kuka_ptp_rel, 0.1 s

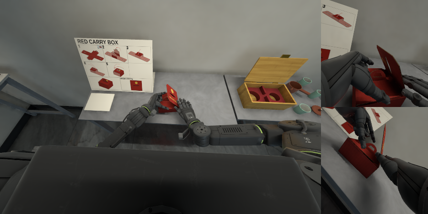R joints 45 53 -104 132 152 70 -84, 373 -108 807, 36 10 -93, 89 25 38, 25, tips 47 87 63, 23 121 81, 4 129 86, -15 121 82, -33 103 71. L joints -3 24 -38 118 -6 -28 83, 434 -13 862, 28 -82 -50, -96 -20 -21, 59, tips 12 10 103, 13 -86 105, 5 -37 62, -8 -34 55, -18 -33 50. Torso joints 725. Base. Camera 116 2 1376, 47 2 -88, 4 -100 0

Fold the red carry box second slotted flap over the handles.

R: GRIP(24.3)
L: PTP_REL {A1 -2.34, A2 -2.01, A3 0.94, A4 -0.08, A5 -3.88, A6 1.36, A7 -0.71}
